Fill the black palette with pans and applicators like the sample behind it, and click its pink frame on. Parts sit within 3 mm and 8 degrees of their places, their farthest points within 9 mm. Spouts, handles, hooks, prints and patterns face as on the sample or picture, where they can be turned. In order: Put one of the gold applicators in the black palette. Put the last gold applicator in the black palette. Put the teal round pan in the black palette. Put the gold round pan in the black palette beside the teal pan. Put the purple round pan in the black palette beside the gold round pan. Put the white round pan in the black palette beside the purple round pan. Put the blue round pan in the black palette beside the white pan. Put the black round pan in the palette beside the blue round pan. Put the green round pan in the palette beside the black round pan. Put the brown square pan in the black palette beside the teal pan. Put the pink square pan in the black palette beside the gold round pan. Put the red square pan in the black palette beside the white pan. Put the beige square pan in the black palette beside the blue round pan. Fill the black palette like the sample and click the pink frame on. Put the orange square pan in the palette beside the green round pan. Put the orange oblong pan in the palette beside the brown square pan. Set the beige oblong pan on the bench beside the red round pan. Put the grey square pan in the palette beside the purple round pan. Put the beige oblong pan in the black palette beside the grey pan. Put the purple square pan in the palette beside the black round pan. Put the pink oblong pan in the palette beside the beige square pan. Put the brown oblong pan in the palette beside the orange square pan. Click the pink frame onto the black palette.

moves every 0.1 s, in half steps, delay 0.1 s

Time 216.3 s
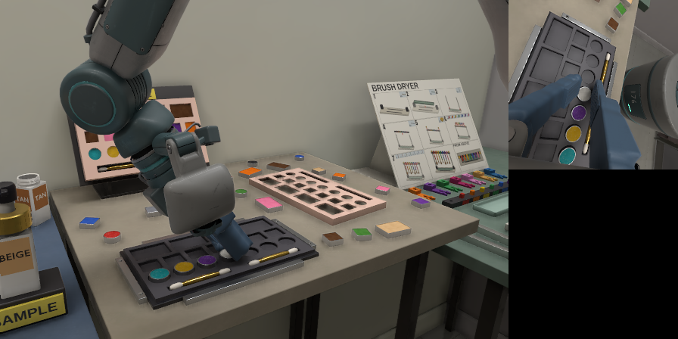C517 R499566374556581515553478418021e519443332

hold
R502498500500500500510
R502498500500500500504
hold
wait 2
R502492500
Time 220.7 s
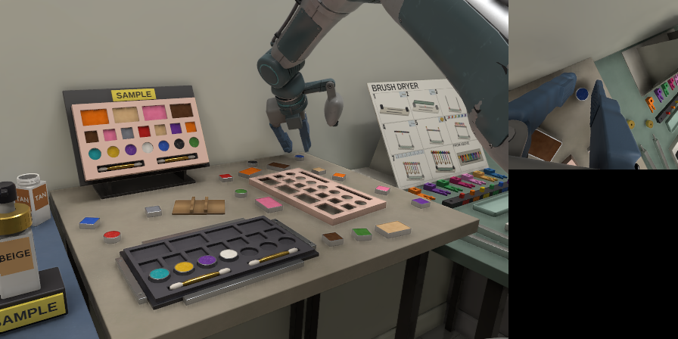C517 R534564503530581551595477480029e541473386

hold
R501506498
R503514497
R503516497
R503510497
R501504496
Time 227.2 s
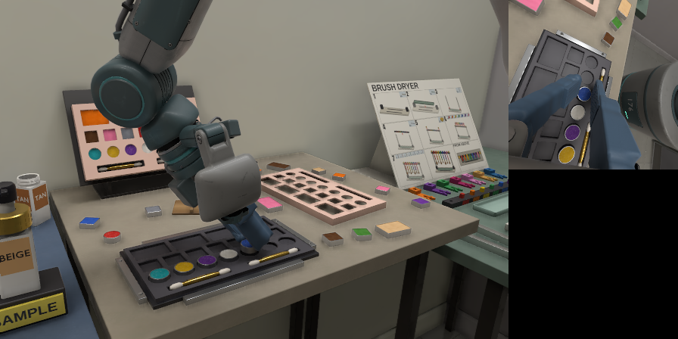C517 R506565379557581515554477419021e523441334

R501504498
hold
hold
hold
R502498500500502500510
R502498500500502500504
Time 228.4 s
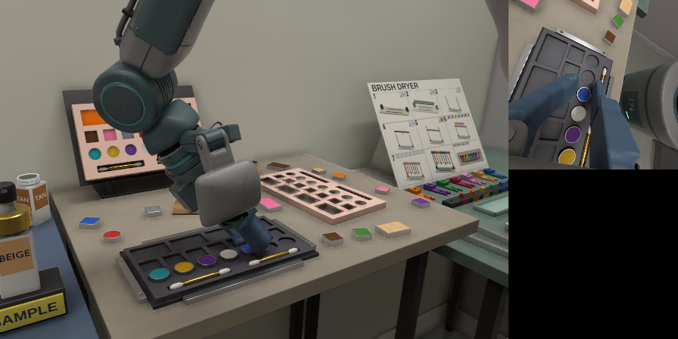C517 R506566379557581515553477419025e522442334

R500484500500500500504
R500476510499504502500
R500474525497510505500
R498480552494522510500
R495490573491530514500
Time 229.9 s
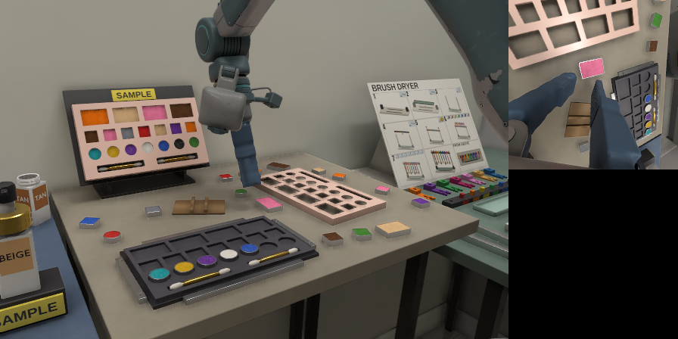C517 R502561426521594474500473404029e531456366

R493498584503534520500
R493496584505536521500
R493498584505536521500
R495496581507536521500
R493498582509536519500
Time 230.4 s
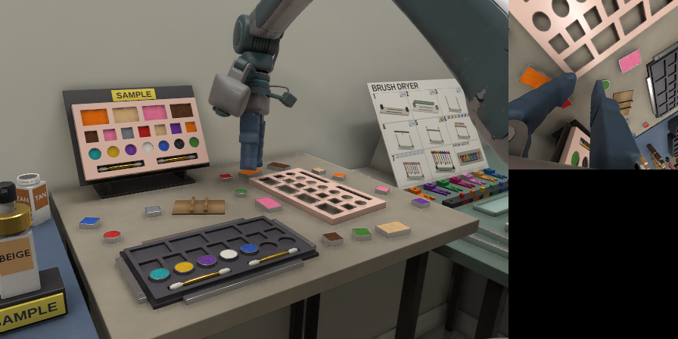C517 R500561448495596473475473407029e536467379

R493496584510536518500
R493498584510536518500
R493500584511536520500
R493506584512536518500
R493512582514534515500
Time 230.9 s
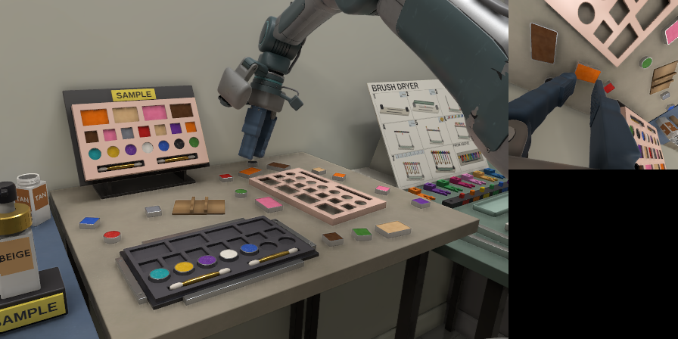C517 R498562470473595486451474417029e542477389

R494512569513530513500
R494510555511524512500
R496504536508516508500
R497504521507510504500
R498500509504506501500
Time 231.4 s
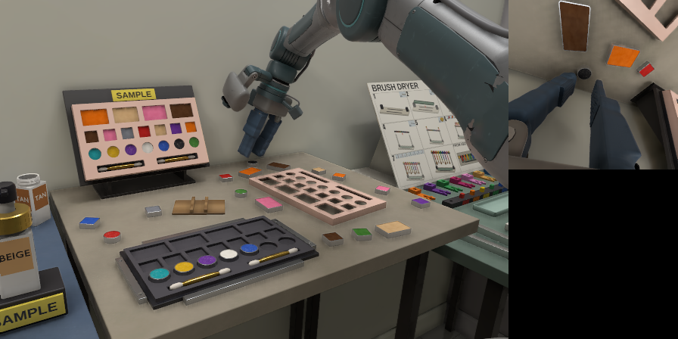C517 R497565485463593500437474427029e544485394

hold
hold
R501498496
R501498496
R503506495
R503514497
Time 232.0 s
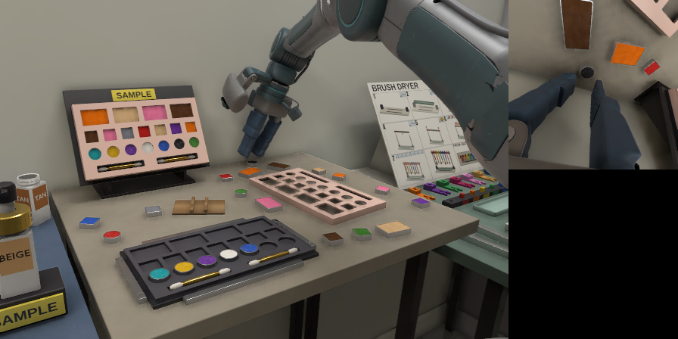C517 R497565486463593502435475428029e544485394

R503516497
R503512497
R501506496
R501504496
hold
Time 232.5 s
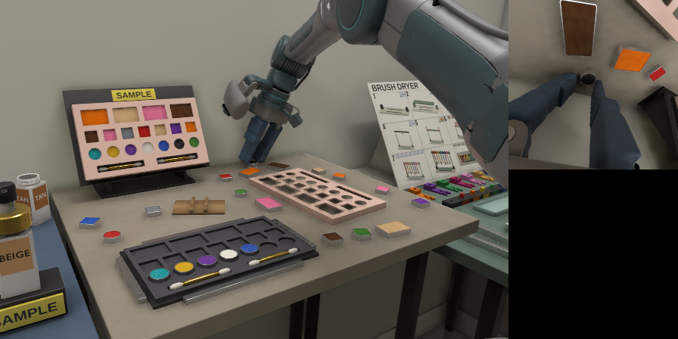C517 R497569486463593502435475428029e544486394

hold
R501496498500500500489
hold
hold
hold
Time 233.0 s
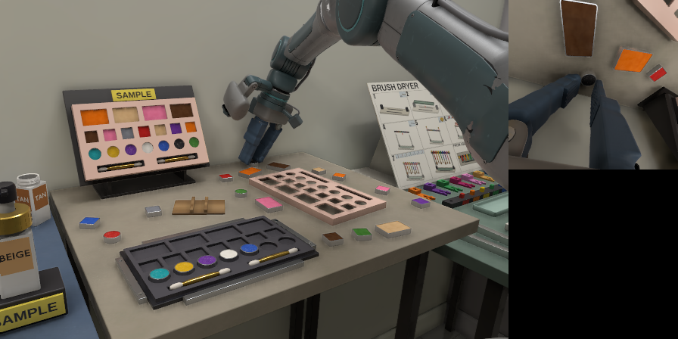C517 R498569486463593502435475428022e544486394

hold
R499496496502500501495
hold
R501496496500500500500
hold
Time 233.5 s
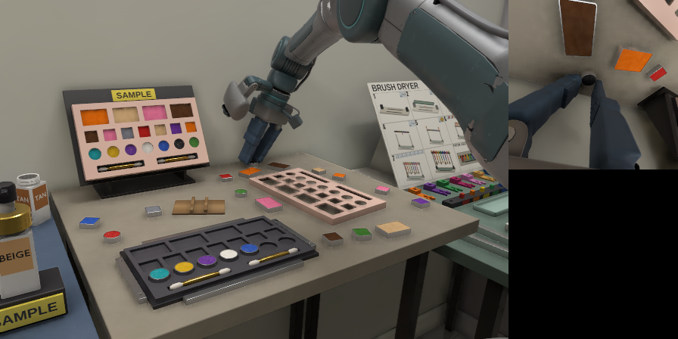C517 R497569486462593502435476428022e544485394

hold
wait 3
R499494496
hold
hold
R501496496
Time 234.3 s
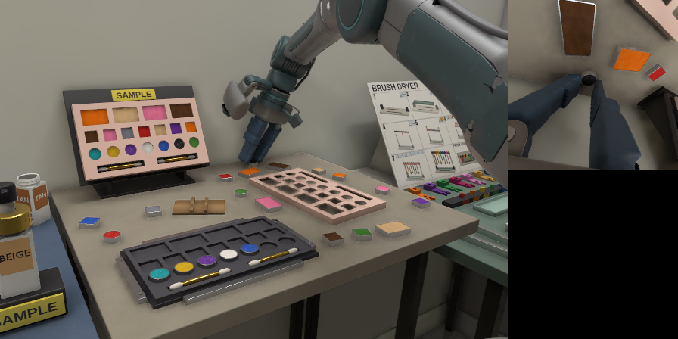C517 R497569485463593502435475428022e544485394

hold
R501492496
R501486496
R502476489500496500500
R502468475500492500500
R506466445500482500500
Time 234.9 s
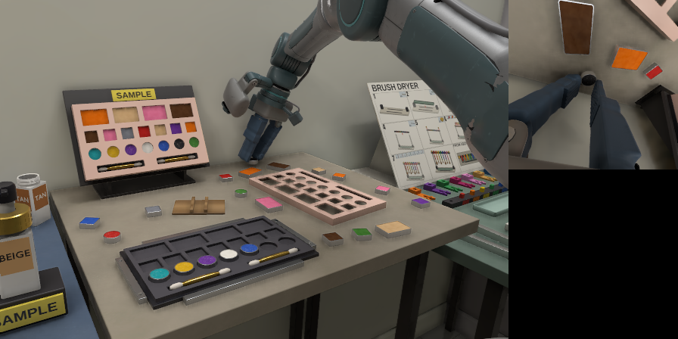C517 R497567485463593501436475427022e545484394

R508468412500470500500
R511476389500462500500
R511488382500460500500
R511496380498460499500
R511498382498460499500
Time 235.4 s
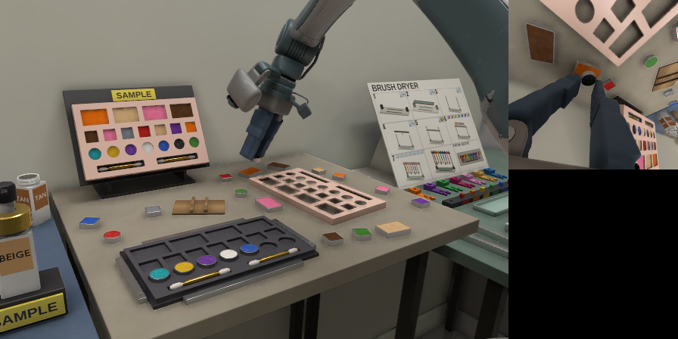C517 R499561464463593493456476413021e546466382

R511498382498458499500
R511498380500458498500
R509498381500458498500
R509498383498458500500
R511498382498458500500
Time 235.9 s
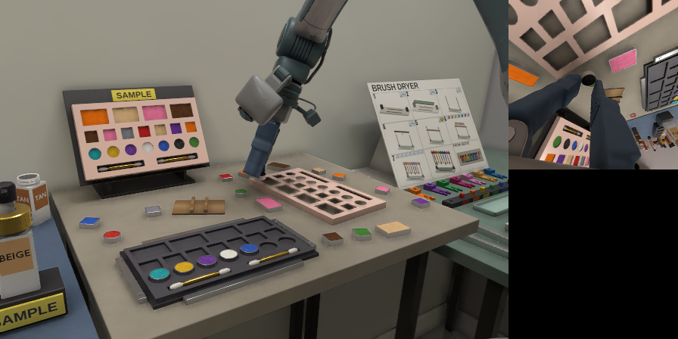C517 R502561435468593481489477403021e547452368

R511498382498458499500
R511498382500458498500
R509498383498460499500
R511500382498460499500
R511502382498458499500
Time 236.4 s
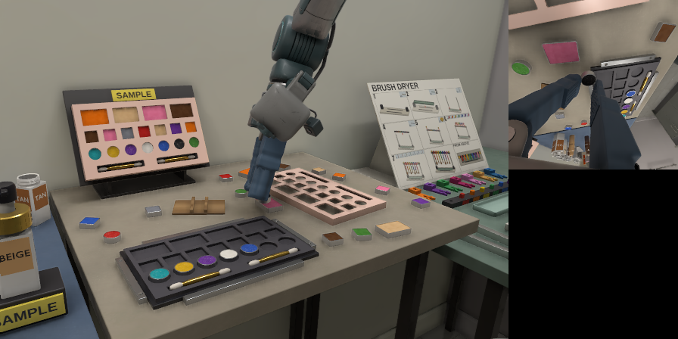C517 R505561406477593471524476406021e547442355

R510506393500462500500
R508508412500468500500
R507508435498478499500
R504506456498486499500
R502502475500492500500
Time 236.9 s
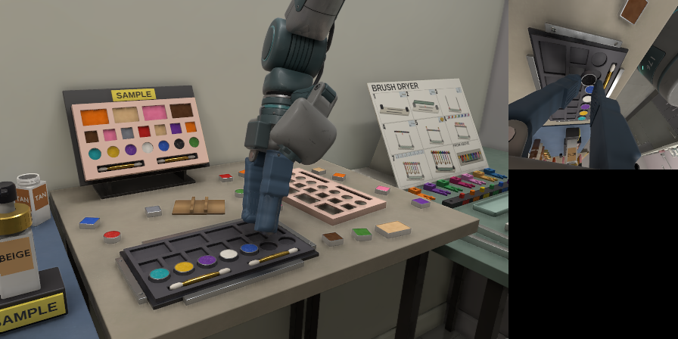C517 R507563381487593465550475417021e547437343

hold
hold
hold
hold
hold
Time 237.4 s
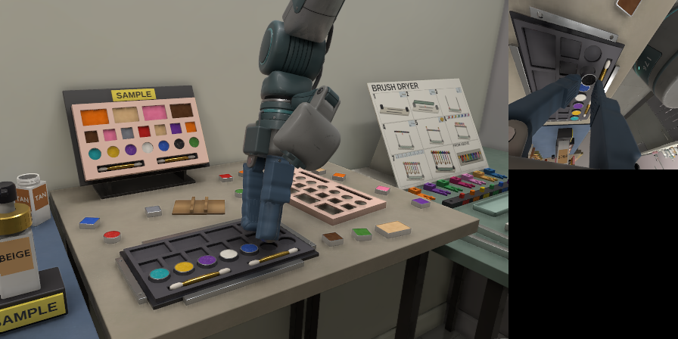C517 R507564379489593464553475419021e547436342

R500500498
hold
hold
hold
R501502498
R503506497
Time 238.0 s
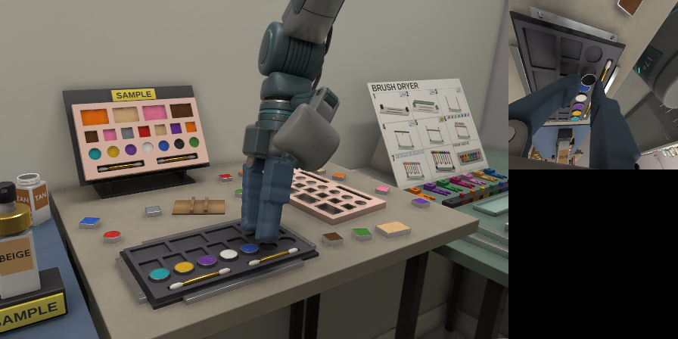C517 R507564379489593464553475419021e547436342

R503510497
R501510498
R500508498
R500506498
hold
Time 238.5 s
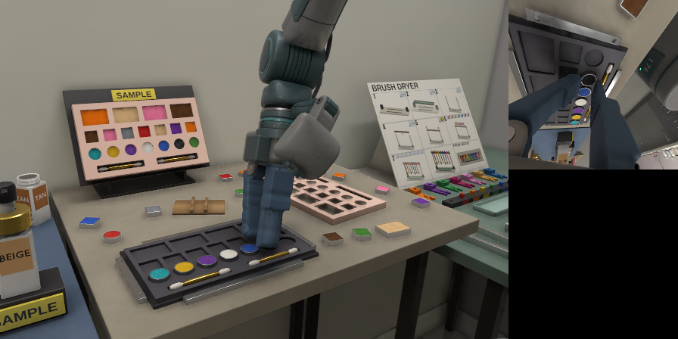C517 R507567379489593464553475419021e546437344

hold
hold
R502498500500498500510
R502498500500498500504
R502498500500500500500
R500498498
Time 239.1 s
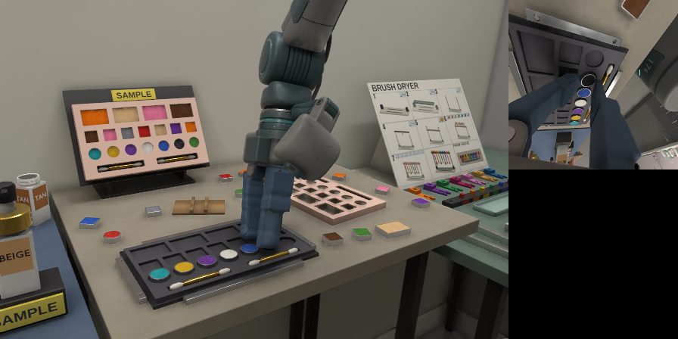C517 R507567379489593464554475419025e546437344

R499494496
R499488496
R501480504502500500504
R500470518503502495500
R496470544506504490500
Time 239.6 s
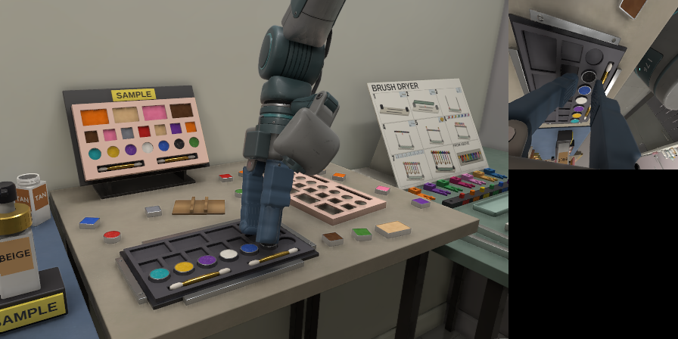C517 R507564380489593465553475419029e546437343

R493480576508506484500
R490492597511506477500
R490496605512506474500
R490498603513506476500
R491500603513508476500
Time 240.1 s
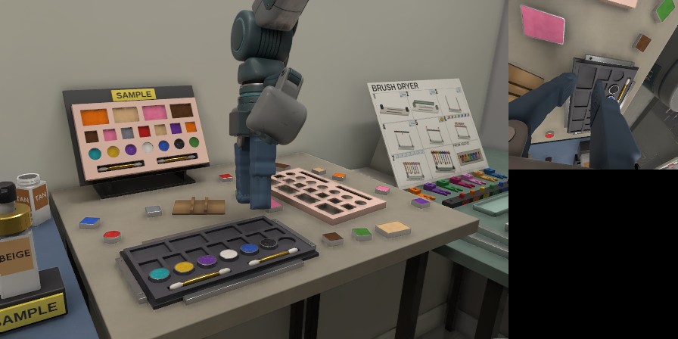C517 R505561401504596473545474414029e541441350

R491504603512508474500
R490510605512508474500
R492514594511506477500
R492514578510504481500
R495510557507502486500
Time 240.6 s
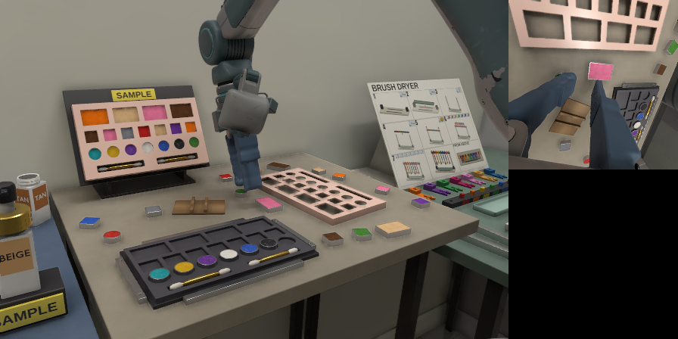C517 R502564427522596480533474409029e532455365

R498506535506502490500
R500504518
hold
hold
hold
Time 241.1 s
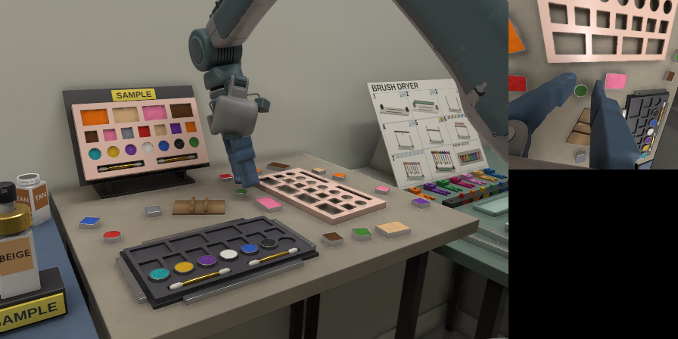C517 R502565434527595483531474408029e528462371

R500506500
R498512500
R498516500
R500512500
R501508498
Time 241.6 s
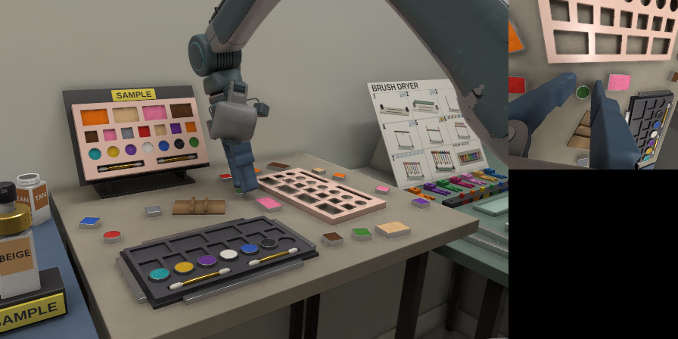C517 R501568435527595483531475408029e527463372

R501502498
hold
R500496498502500500489
hold
hold
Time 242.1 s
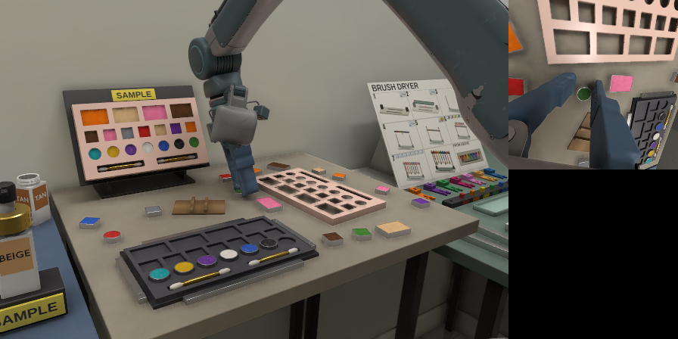C517 R501569435528595484531475408029e527464372

hold
hold
hold
R501498498500500500495
hold
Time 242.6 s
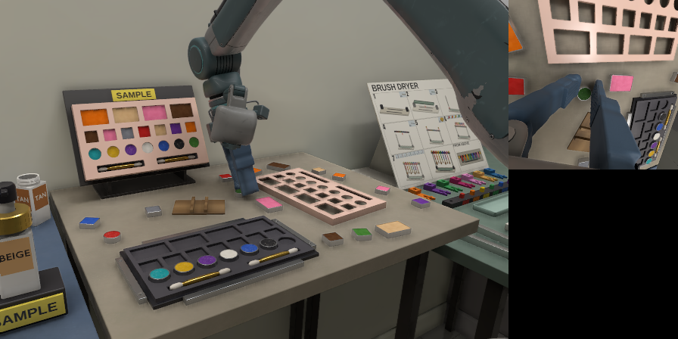C517 R501569435528595484531475408021e527464372

hold
R501490496
R501482494
R505470485500498500500
R512466471500496500500
R522466444500492500500
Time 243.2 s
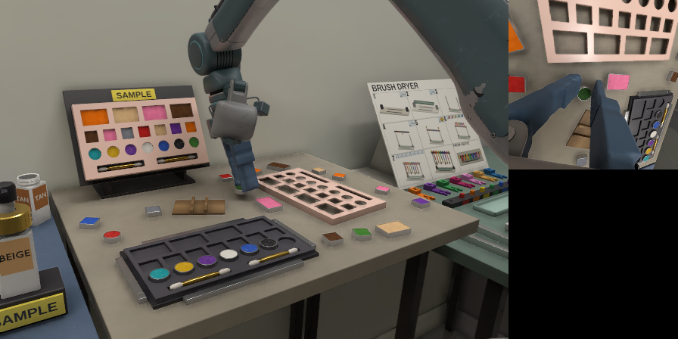C517 R502566434528595484531475408021e528462371

R530472419500488500500
R536482407500486500500
R535492405500486500500
R536498407500486498500
R535498405500486498500
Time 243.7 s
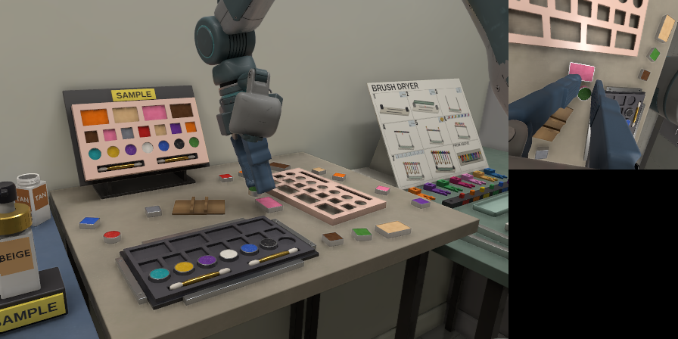C517 R509561415529595487540476412021e534447356

R535502405498486500500
R536508407498486500500
R531510421498490500500
R524508437500492500500
R517506457500494500500
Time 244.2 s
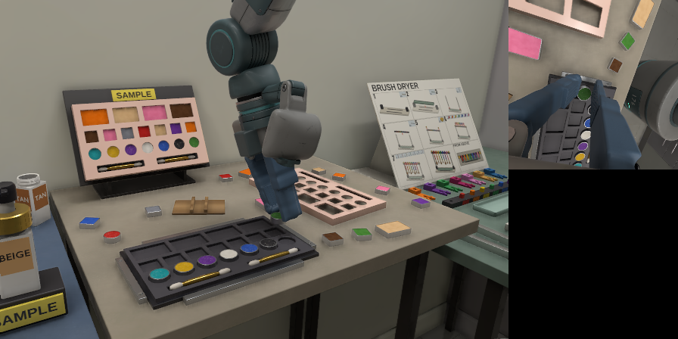C517 R518563393530595491551476417021e540438342

R510504473
R505502486
hold
hold
hold
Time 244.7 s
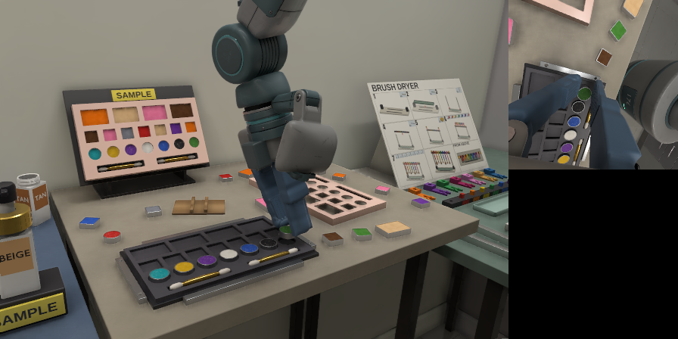C517 R520564387531595491553475419021e542436338

R500502498
R500506498500498500500
R500510498
R501510498
R501506498
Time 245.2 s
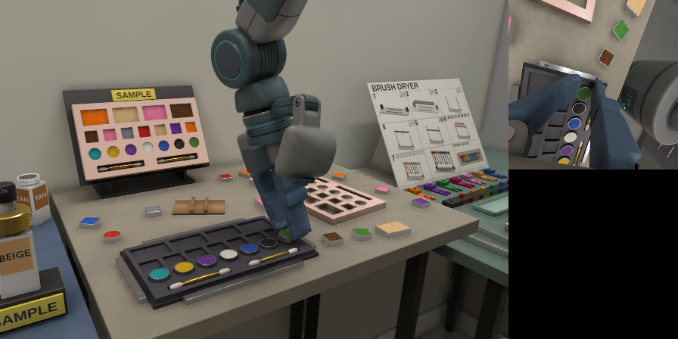C517 R520566387531595491554475419021e541436339

R501504498
hold
hold
hold
R501498498500500500510
R502498500500500500504
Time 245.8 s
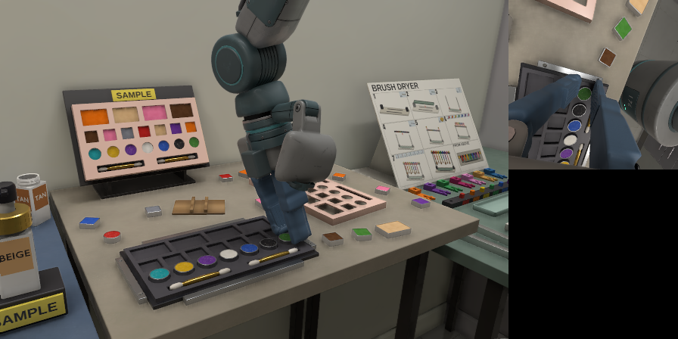C517 R520567387531595491554475419021e540437340

hold
R500500500
hold
hold
hold
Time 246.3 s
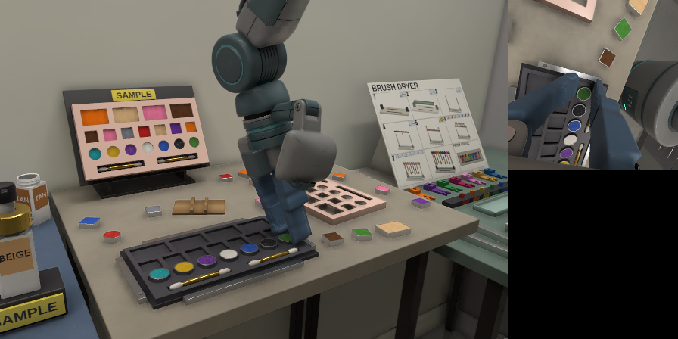C517 R520567387531595491554475419025e540437340

R500492498
R506486499500502500504
R531482503500510500500
R561486506500520498500
R587494510498526499500
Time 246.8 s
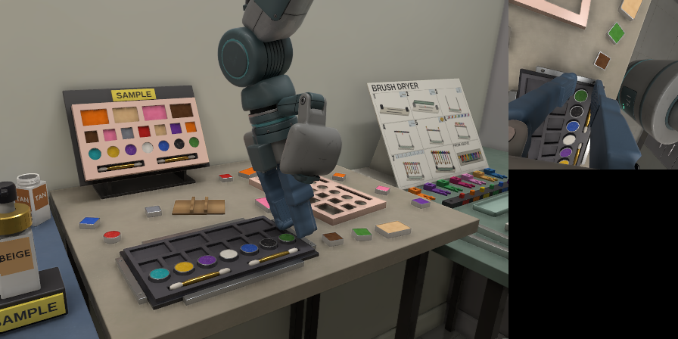C517 R524565388530595490550475417029e542436339

R593500511496528499500
R563502508498520499500
R525500502
hold
hold
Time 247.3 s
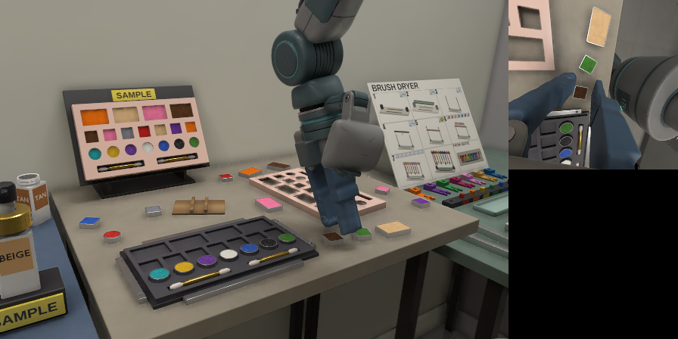C517 R538565390529594483536473411029e549435341

R498504499
R496510499500498500500
R496514501
R498510499
R500506498
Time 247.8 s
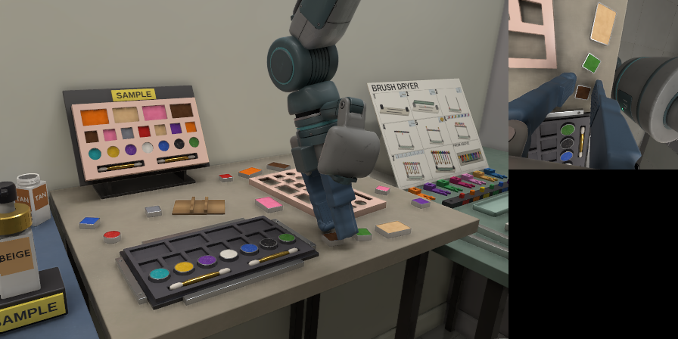C517 R538568390529594483537473411029e548436343

hold
R501500498
R501498498500500500489
hold
hold
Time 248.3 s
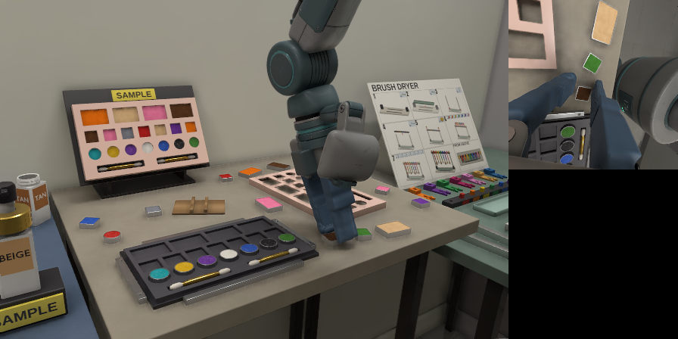C517 R538568390529594483537473411028e547437344

hold
R500498498502500500495
hold
hold
hold
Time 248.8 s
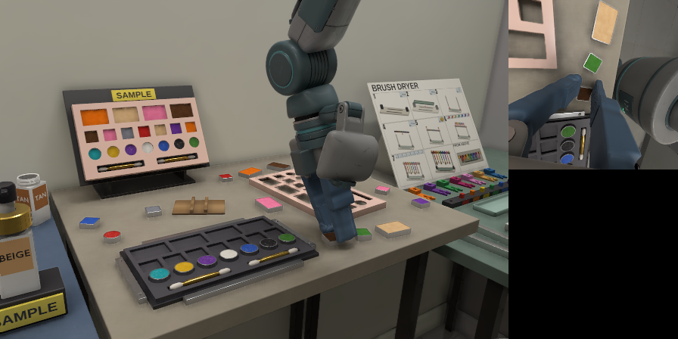C517 R537568390530594484537473411021e547437344

R501490498
R499482496
R488472493500498500500
R472468486
R441470477500496500500
R416476466500492500500
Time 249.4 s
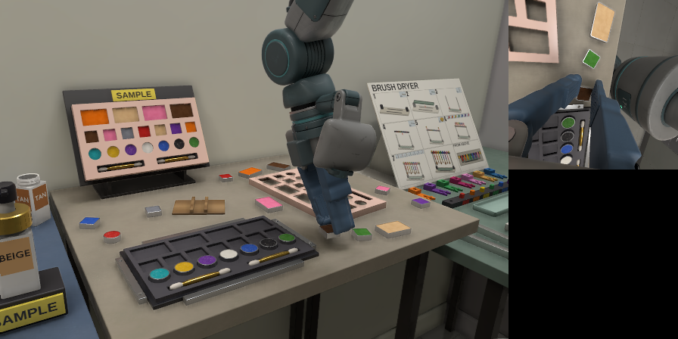C517 R535564389530594484537473411021e548435340

R402486461498490500500
R400492460499492502500
R401498462499492502500
R401498462500492502500
R402500461498492500500
